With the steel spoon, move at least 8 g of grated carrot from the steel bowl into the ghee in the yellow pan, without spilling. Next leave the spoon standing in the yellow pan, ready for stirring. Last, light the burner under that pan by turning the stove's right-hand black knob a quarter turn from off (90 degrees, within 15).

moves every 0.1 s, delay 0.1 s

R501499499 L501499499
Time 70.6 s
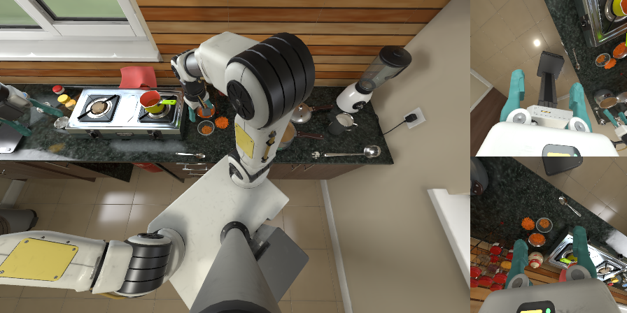C569 R466628343500600500428500430072e509539288 L365595310500600500572500570072e394565240

R499502502502500502500 L499502501500500502500
R497507507504500504495 L496505505501500506496
R493514515509500509500 L491511512502502513500
R488520523514500514495 L487516519503503519491
R485521529517500517500 L484520524504506523500
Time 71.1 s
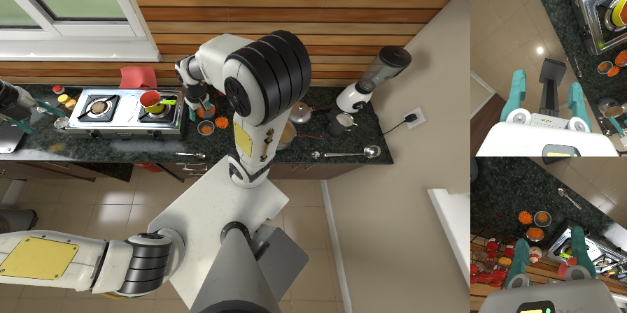C569 R463634349489599511428500430062e508539290 L361600315484599502572510568063e395565241

R485519530518500519500 L483521528505508526500
R486515528518500518500 L485520527505509525500
R494508518513500511500 L492511517504507516500
L497503506
hold
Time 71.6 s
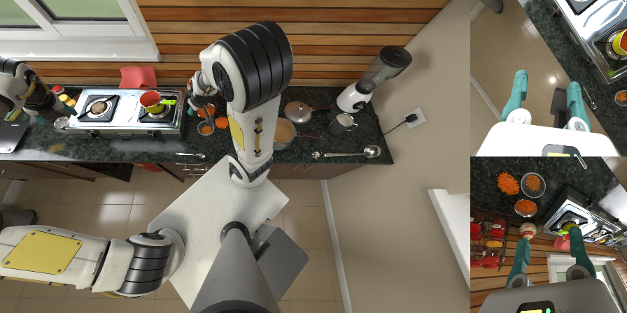C569 R458641360468589533429500430062e504540295 L355608325455589511573529561063e395565242

R500498498501501501500 L501499498501500501500
hold
hold
hold
Re503500503 L501499499
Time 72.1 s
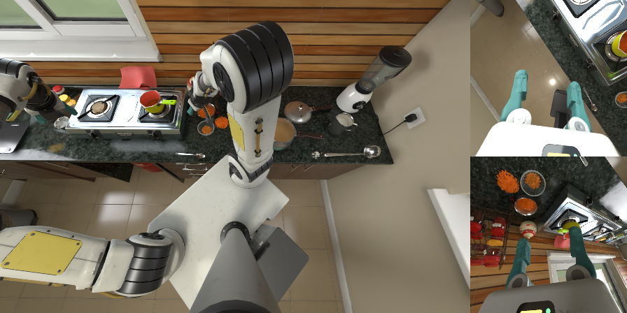C569 R457640360467588534428500431062e504540295 L355608326455588512573529561063e395565242

hold
hold
Re504501503
hold
R497501507505499506495e512502515 L499506508501506506494
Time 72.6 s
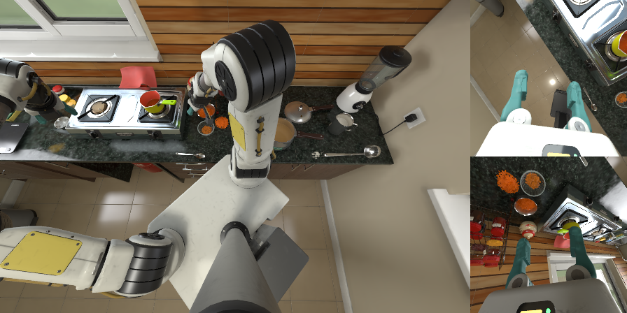C569 R457641360467588534428500431062e505540296 L355608326455588512573529562063e395565242

R491506520514499514500e538510545 L496518525504515518500
R490507529520500521490e566527570 L501528537506524525489
R492505529522501524500e578547576 L512533540506532524500
R494506520516501525495e573562565 L526535534504536518494
R497515507507501524500 L535540524502538512500
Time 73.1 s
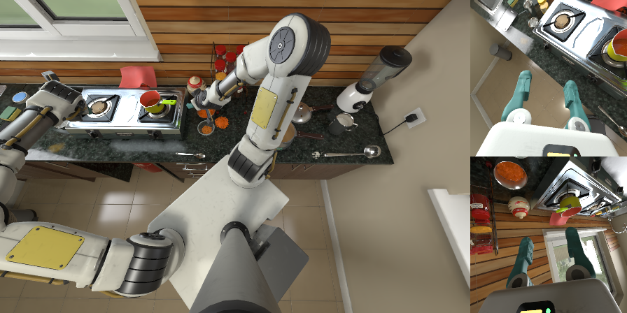C569 R453644371442561555429496430047e534556324 L358622341440568542580552531046e394567243

R498526494496501523496 L542543514499538507496
R498536483486499522500 L547545507497537502500
R498541478478498521495 L551546505495536499495e489517499
R499542475474497521500 L553546506493534497500e494513508
R500536477477497518495 L547539506493529497495e504503518
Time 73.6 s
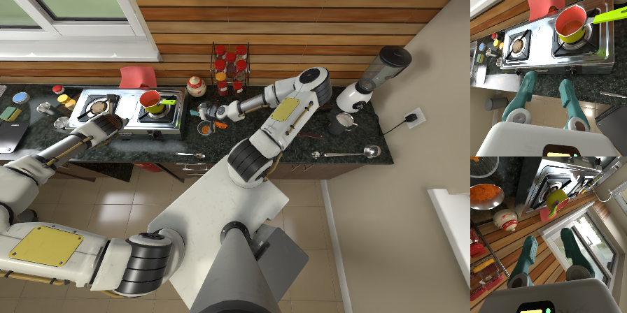C569 R452661366422546542438452438038e558596333 L382645348473569567579555475037e390574244

R501525482482497513500 L535528505495521497500e511495521
R501517486486497510500 L526520503496515498500e514493520
R500514487488498508500 L522517503497512499500e515493520
R500513488489498508500 L523520502495512498500e529486531
R501512490490498508496 L522520503495512499494e554477544
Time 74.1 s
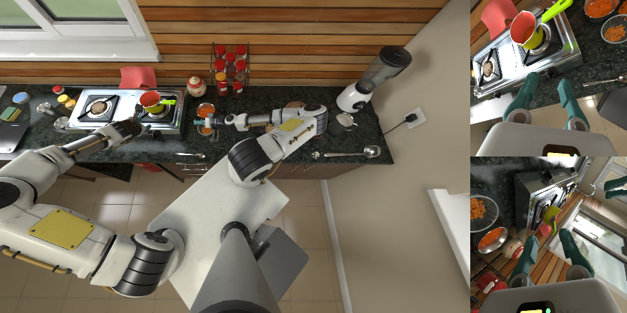C569 R452671360412539528452427451033e565617324 L397659351495576565570549448032e398570256

R502511491489498508500 L520514504497512500500
R503510492489499508500 L521512502496512500500
R503509491489499508500 L521516499494511500500
R501509491490499508500 L519518498494511501500
R502510491488498509495 L524524497492515502500
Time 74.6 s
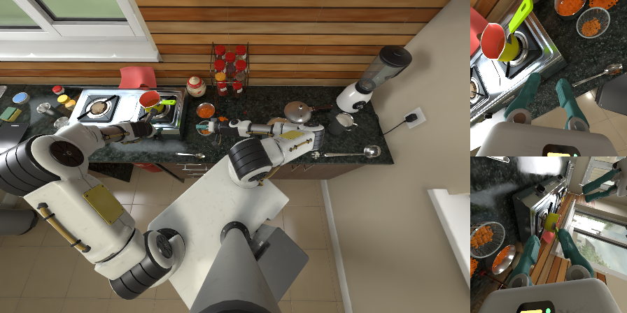C569 R453676356407530520465413466029e566630315 L407667352508581559557545431026e417567271

R504512490485498511500 L535537494487522503500
R506512492484498512500 L541546488482528506500
R506508494488498510500 L539548481478530509500
R504504495493499506500 L531546477478528511500
L522543477480525512500
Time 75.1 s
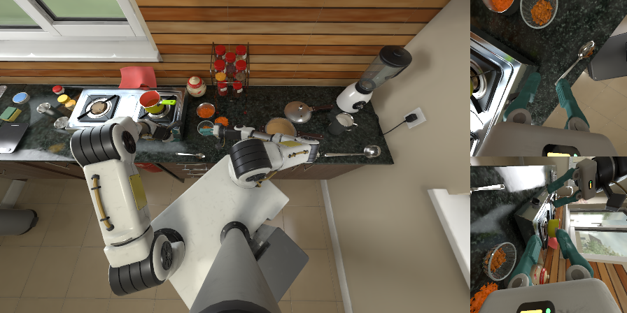C569 R455681353402517512482403485024e565639307 L425689346517596524513522403026e434580285

R499500498499500501500 L514541479483520511500e535537517
L509538483487515510500
L505535488491510507500
L502534492495506504500
R500499498 L500531496
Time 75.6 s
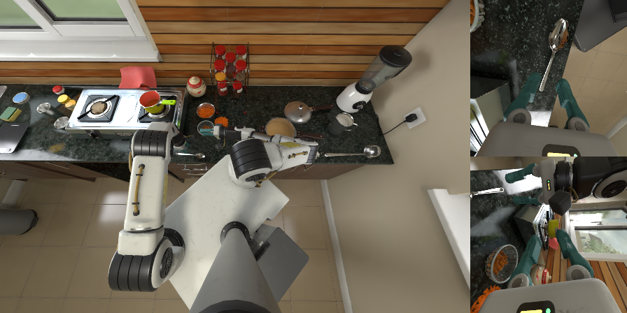C569 R455682353402516512482402486024e565640307 L429709339506600499487500401026e445598291

L500526498
L500520498
L500513498
L501507499
hold
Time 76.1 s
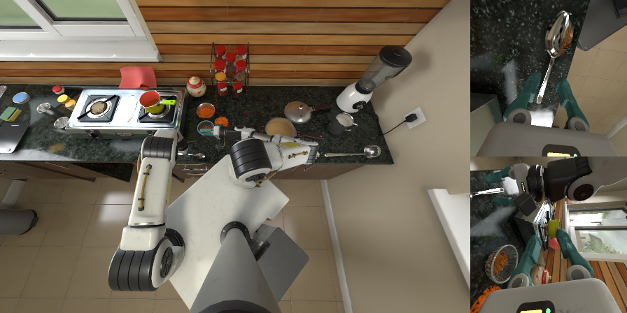C569 R455682353402516512482403486024e565640307 L429719339506600499486500401026e444607292

L500500499
hold
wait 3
R500499498 L500498498
R500498497
hold
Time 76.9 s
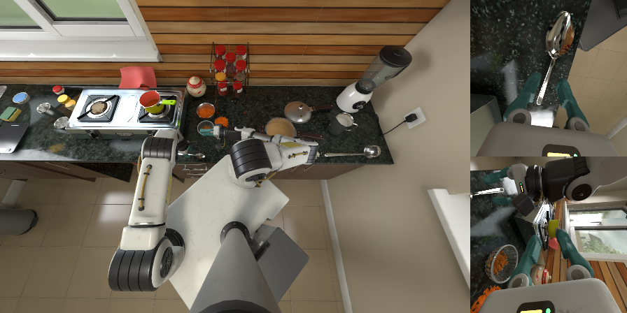C569 R455682352402516512482403486024e565640307 L429719339506600499486500401026e444606292

hold
hold
L500500499
L500502498500500501500
L500504498
L500505499
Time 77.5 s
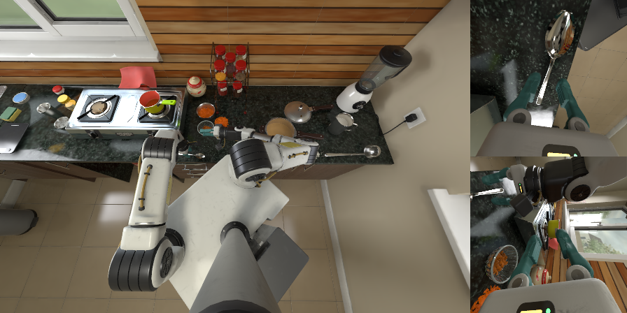C569 R455681352402516512482403486024e565640307 L429720338505600499486500401026e444607292

L499505499
L499505498
L500505499
L500505499
L500505499
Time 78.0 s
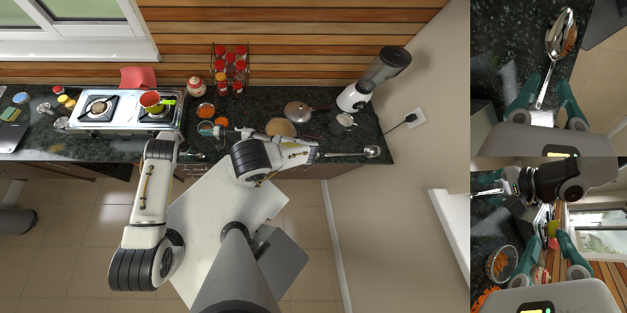C569 R455681352402516512482403486024e565640307 L429723339505600499486500401026e443610292

L500505499
L500505499
L499505498
L499505498
L500505499
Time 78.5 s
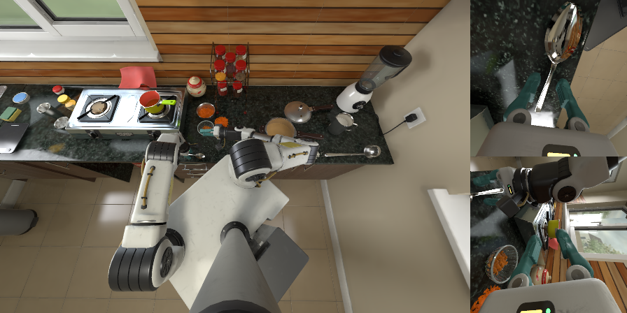C569 R455681352402516512482403486024e565640307 L429726338505600499486500401026e443614292

L500505499
L500505499
L499505499
L500499499
hold
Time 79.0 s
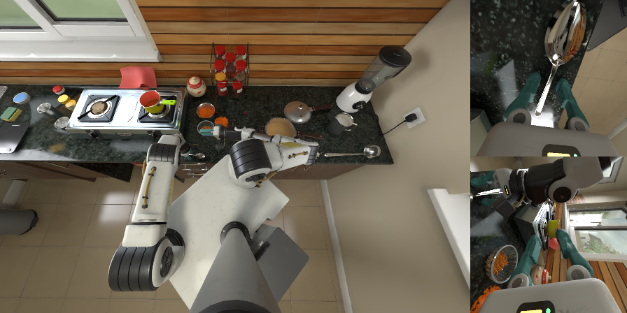C569 R455681352402516512482403486024e565640308 L428728339505600499487500401026e442616292

hold
hold
hold
hold
L500497498
L500496498500501500474
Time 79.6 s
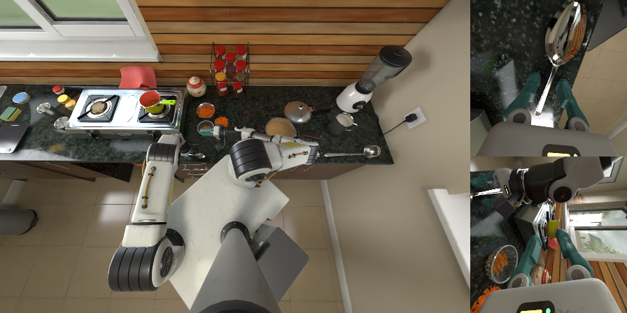C569 R455681352402516512482403486024e565640307 L429728339505600499486500401026e443615292

hold
hold
hold
hold
hold
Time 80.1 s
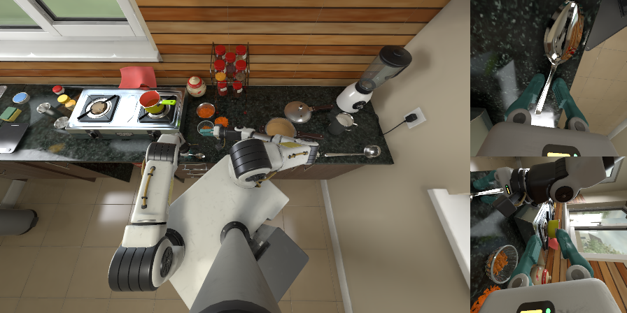C569 R455681352402516512482403486024e565640307 L429727338505600499486500401006e443615292

hold
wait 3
L500495499
L500490499500499500500
L500484500500498500500
L500479500500496500500
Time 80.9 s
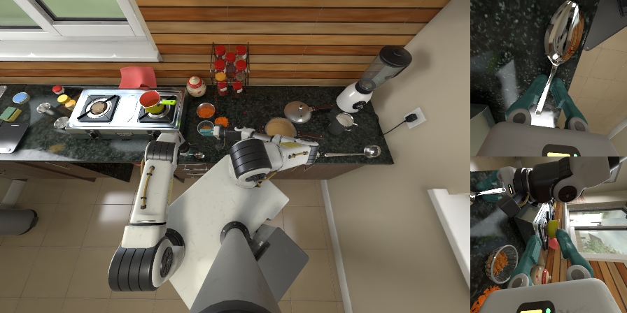C569 R455681352402516512482403486024e565640307 L429724339505600499487500401006e443611292

L500475502499490499500
L501472505498484498500
L502472508497477498500
L502474510497471498500
L501475512497467497500
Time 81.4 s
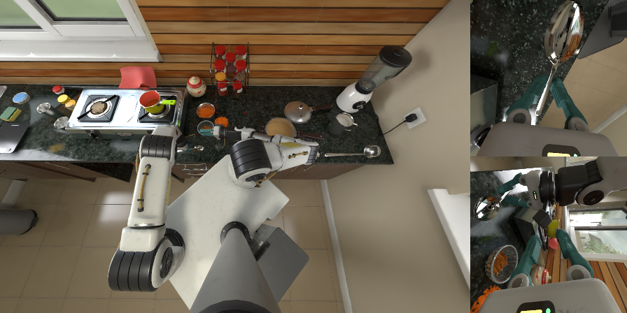C569 R455681352402516512482403486024e565640307 L429711342508600498520497402006e445602292

L502475513497466497500e506496500
L502476512497465497500
L502476513497465497500
L502476513497465497500e493492499
L502476513497465497500e491491499
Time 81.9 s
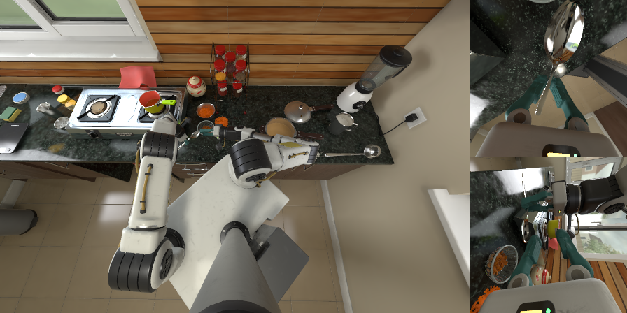C569 R455681352402516512482403486024e565639307 L430698350513599500573490433006e445598291

L501476512497465497500e489490499
L502476512497466497500e490490498
L502479511497470497500e492493498
L502482509498475498500e497495499
L500487506499481499500
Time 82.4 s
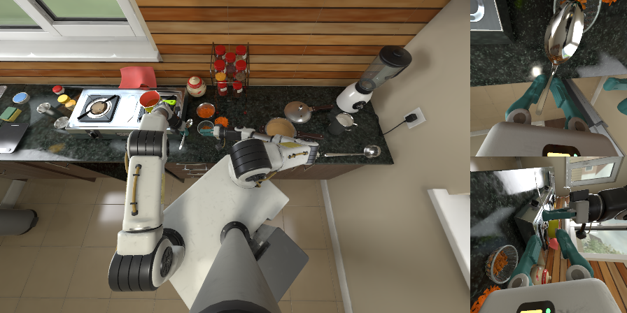C569 R455682352402516512482403486024e565640307 L431688356517598503597484483006e442594291

L500491503499488499500
L500495501500494499500
hold
hold
hold
R495500496
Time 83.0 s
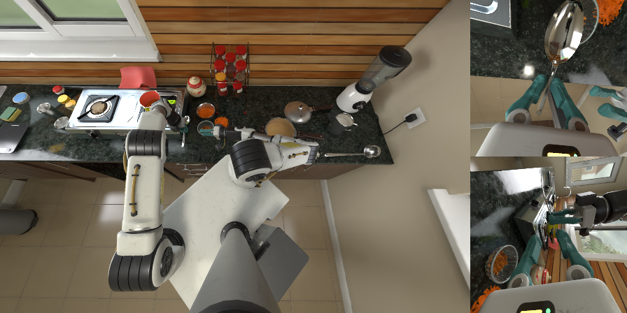C569 R455682352402516512482403486024e565640307 L431686357518598504598483494006e442593291

R490501493
R481503488
R474505485
R469505485500500499500
R469505488
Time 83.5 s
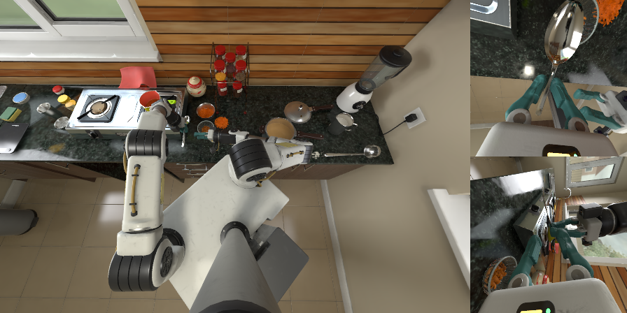C569 R444684347402516512482403486024e560645310 L431686357518598504598483494006e442593291

R470505493
R473504497
R477503499
R482502500
R488501500
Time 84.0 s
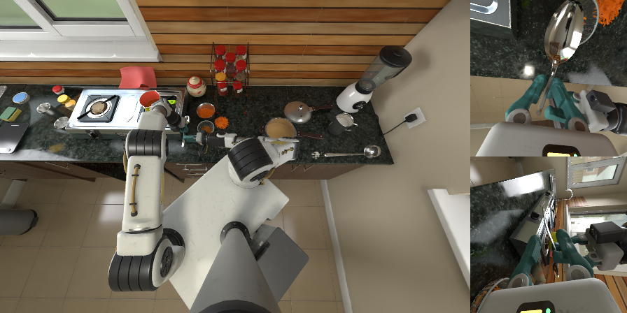C569 R431686346402517511482403486024e552651316 L431686357518598504598483494006e442593290

R493500500
hold
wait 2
R500499498500500500476
hold
hold
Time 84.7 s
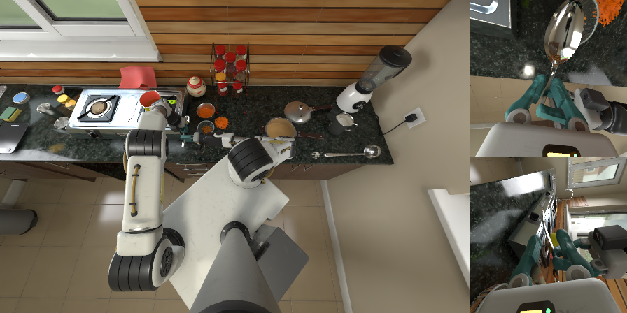C569 R429686346402517512482403486024e550652317 L431686357518598504598483494006e442593291

hold
hold
R500500499
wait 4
L500498498500500500520
hold
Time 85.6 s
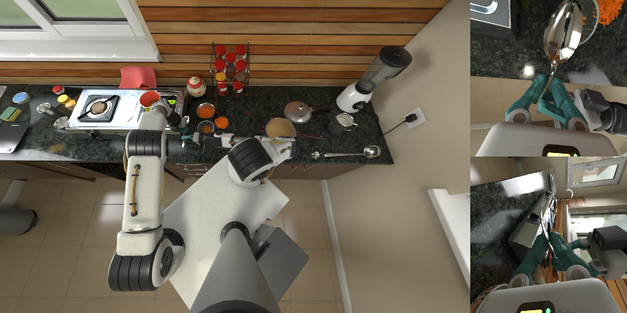C569 R429686346402517512482403486001e550652317 L431686357518598505598483494006e442593291

hold
hold
hold
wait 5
L500497498
L499493498
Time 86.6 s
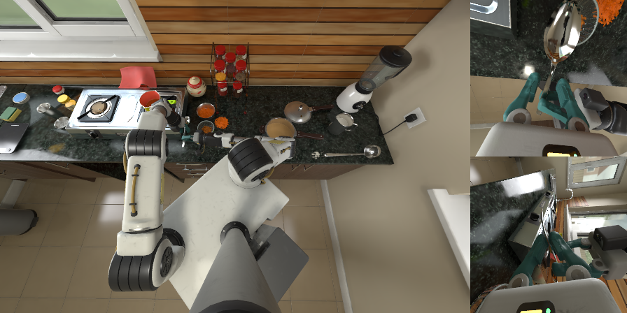C569 R429687346402517512482403487001e550652317 L431686357518598504598483494026e442593290

L498487498e494492498
L497481498e492487496
R500498501500501500500 L493476496501500500500
R500497504499502499500 L488474493503499501500
R500495509496505499500 L482477489508499501500
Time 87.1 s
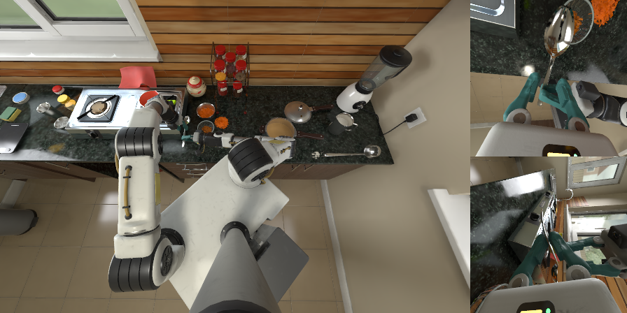C569 R429686347402517512482403487001e550652317 L429677357517598506598483494026e439584288

R499493515494508498500 L475483484513498501500
R499491523492511497500 L468490479517498501500
R499490530491513497500 L461495475521497502500
R499490533490514497500 L458499473523497503503
R499490533490514497500 L459500473522497503503
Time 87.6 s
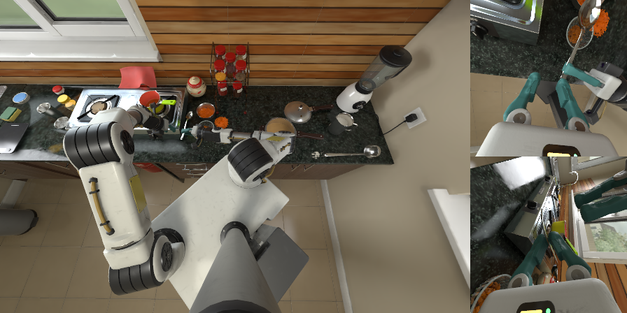C569 R429683359406524526477403504001e549648324 L413671348514593534599487493026e425568276

R499491531491513497500 L463500475520498503500e432499456
R500493525493511497500 L468501477518498502500e425514446
R501494519495508498500 L472501479516498502500
R501495516496506499500 L472498481516498501500
R500496514496506499500 L466496479520498501500
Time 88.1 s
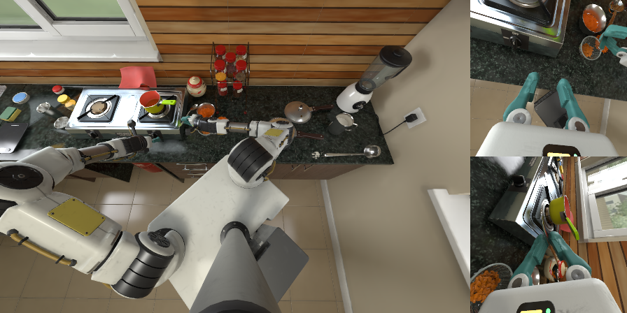C569 R429679373414532539475406522001e546643331 L397673336508578562600494495029e389577246

R500496512497505499500 L460496476524497502500
R500497506498503499500 L459496476524497503500
L465498478521497502500
L475500484516498502500
L484500489511499501500
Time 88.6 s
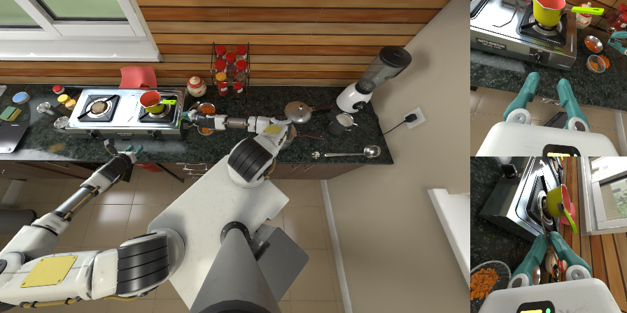C569 R429679377417535542475407528001e546641334 L378671326502552585600499498029e379608211

L493501494506499500500
L498501498
L500500500501500500500
hold
hold
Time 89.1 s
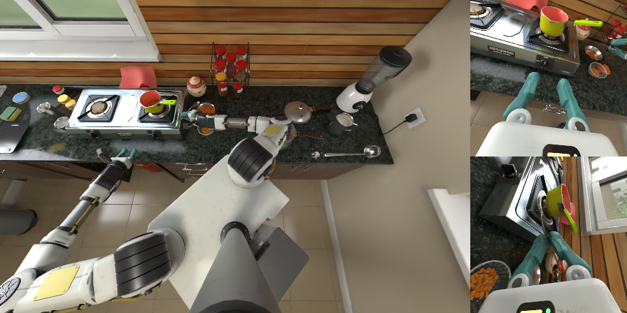C569 R429679377416535542475407528001e545641333 L375671323501545589600500499029e380613207

hold
hold
R502499500 L502500499
hold
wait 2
Re499496503
